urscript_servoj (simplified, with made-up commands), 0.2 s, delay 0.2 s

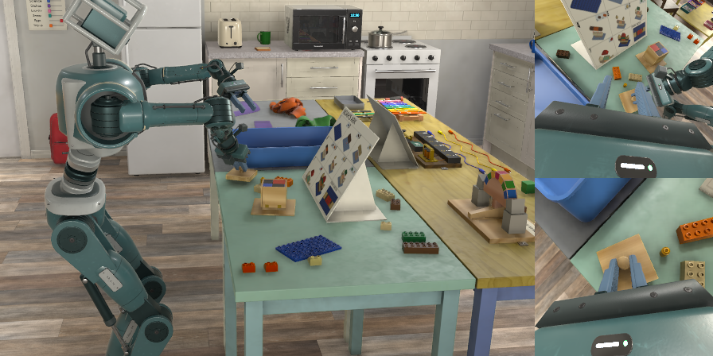R joints 88 -8 -116 76 -122 35 59, 489 202 55, 40 50 -77, 76 -64 -2, 20. L joints 66 72 -59 94 -58 57 -49, 529 288 250, 42 -71 -56, -86 -51 0, 42. Torso joints 387. Base. Camera 82 -2049 797, 21 92 -32, 98 -22 1
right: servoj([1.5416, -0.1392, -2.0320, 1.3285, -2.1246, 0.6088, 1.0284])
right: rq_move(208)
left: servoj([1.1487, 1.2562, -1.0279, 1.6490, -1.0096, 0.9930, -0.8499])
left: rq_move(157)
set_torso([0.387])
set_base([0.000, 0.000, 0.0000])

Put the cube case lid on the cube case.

right: servoj([1.7087, -0.0949, -1.9467, 1.4244, -1.9391, 0.6834, 0.9447])
right: rq_move(226)
left: servoj([1.1514, 1.2566, -1.0270, 1.6491, -1.0098, 0.9955, -0.8469])
set_torso([0.386])
set_base([0.000, 0.000, -0.0001])
